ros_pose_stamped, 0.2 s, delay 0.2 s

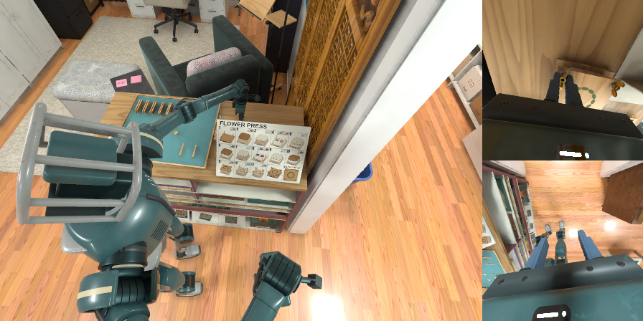R 421 -245 1243, 0 0 -100, -1 -100 0, 58. L 474 602 939, 1 0 -100, -30 -95 0, 12. Base. Camera 330 -289 1952, 9 51 -85, 99 -15 1
right_pose: {position: {x: 0.4208, y: -0.2450, z: 1.2427}, orientation: {x: -1.000, y: 0.006, z: -0.002, w: 0.002}}
right_gripper: {position: 0.0579}
left_pose: {position: {x: 0.4738, y: 0.6024, z: 0.9393}, orientation: {x: 0.988, y: -0.151, z: 0.003, w: 0.000}}
left_gripper: {position: 0.0120}
base: {forward: 0.0000, left: 0.0000, turn_left: 0.000}

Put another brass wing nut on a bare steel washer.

right_pose: {position: {x: 0.4210, y: -0.2450, z: 1.2426}, orientation: {x: -1.000, y: 0.006, z: -0.002, w: 0.002}}
left_pose: {position: {x: 0.4741, y: 0.6024, z: 0.9298}, orientation: {x: 0.989, y: -0.151, z: 0.002, w: 0.001}}
left_gripper: {position: 0.0077}
base: {forward: -0.0002, left: -0.0001, turn_left: 0.000}
